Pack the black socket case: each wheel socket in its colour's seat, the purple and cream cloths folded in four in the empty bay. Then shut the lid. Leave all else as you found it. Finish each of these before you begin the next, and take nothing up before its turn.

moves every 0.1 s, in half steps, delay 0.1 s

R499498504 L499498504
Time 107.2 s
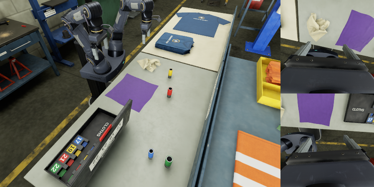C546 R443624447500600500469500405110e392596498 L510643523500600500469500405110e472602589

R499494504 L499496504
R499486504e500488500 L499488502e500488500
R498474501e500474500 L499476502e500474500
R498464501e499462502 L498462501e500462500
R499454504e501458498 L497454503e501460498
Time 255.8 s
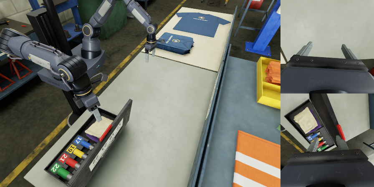C546 R453635344513599490565483426060e376576389 L518675508498599487451488413101e463570544

R523496469498464501500
R524500467498466501500
R523504469498470501500
R520504475498480499500
R511502482498488499500
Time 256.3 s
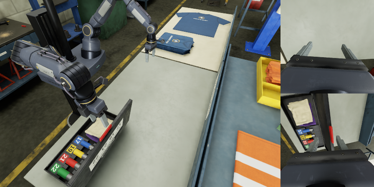C546 R459635335514599492585484451060e387586385 L518676508498599488451488413101e463570544

hold
R500498500
hold
hold
R498498501
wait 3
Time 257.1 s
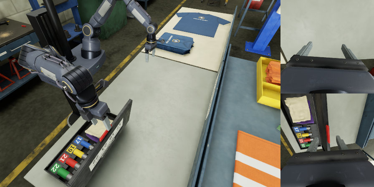C546 R461636333515599492588483455060e390589385 L518675508498599488451488413101e463570544

R501518498500500500491
R501540496500500500488
R504560493
R504564495499500498500
R486550506496500493500
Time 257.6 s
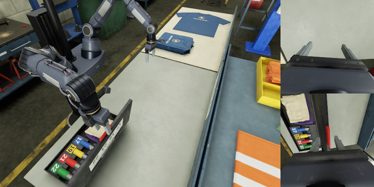C546 R462645331515599493588483455048e390591383 L518676508498599487451488413101e463570544

R461526520493500488500
R437508532492500483500
R424506540493500481500
R419510541491500481500e392442529
R423514542491500481500e404450537
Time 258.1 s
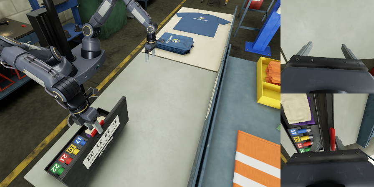C546 R449651338528595486585469457048e369580385 L518675508498599487451488414101e463570544

R423524542490500483500
R426532539490500483500
R429538538491498481500
R433542537491498481500
R434548535491500481500
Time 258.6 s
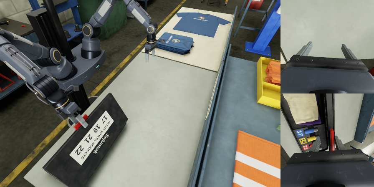C546 R430659348544587478577450461048e348569396 L518676508498599487451488413101e463570544

R439552532492500483500
R441556531492500483500
R448558529492500485500
R450564527493500488500
R456566523496500493500
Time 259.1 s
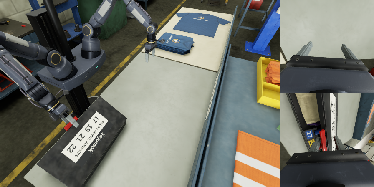C546 R415674356557577471569436465048e336570399 L518675508498599487451488413101e463570544

R463562519499500496500
R471556514499500498500
R478550512499500498500
R482548511
R485546508
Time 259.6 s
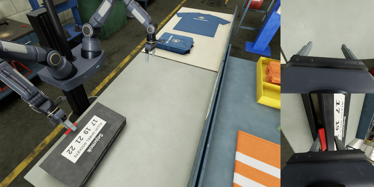C546 R407689359560574470566433466048e331579391 L518675508498599488451488413101e463570544

R490540505499500498500
R493536504
R494530505
R497526503
R497524503
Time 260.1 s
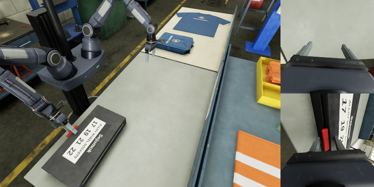C546 R405699360561573469565432467048e331588385 L518675508498599487451488413101e463570544

R498520501
hold
hold
hold
hold
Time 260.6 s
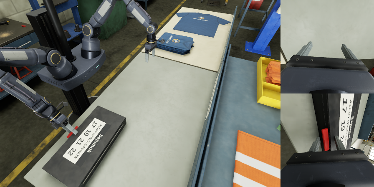C546 R405701360562572468564430468049e331590383 L518676508498599487451488414101e463570544

R495494503503500505503
R490478505503500505511
R480452511503500505500
R468434518505500510519
R468422518509500519500
R478416512512500524507
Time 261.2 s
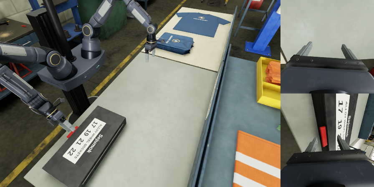C546 R401693362559575470567434466070e329581391 L518675508498599488451488413101e463570544

R485418508513500527500e493438575
R486428506514500525503e501454561
R490444505511498518500
R494462507507498512500
R496480505
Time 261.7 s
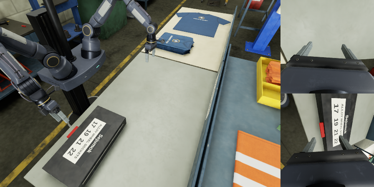C546 R397673364541589479579454460080e328566409 L518676508498599488451488413101e463570544

hold
hold
hold
hold
hold
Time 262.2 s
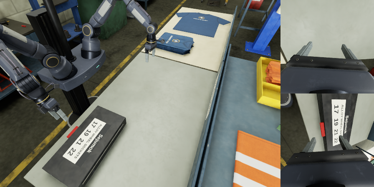C546 R397671365539590480580457459080e329564411 L518675508498599488451488413101e463570544

hold
hold
hold
hold
hold
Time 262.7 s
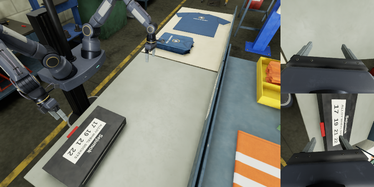C546 R397671365539590480580456459080e329564411 L518675508498599488451488413101e463570544

hold
hold
hold
hold
hold
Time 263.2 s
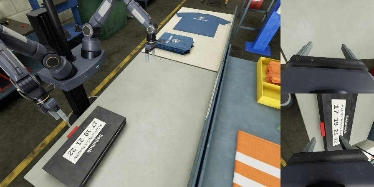C546 R397671365539590480580456459080e329564411 L518675508498599488451488413101e463570544

done
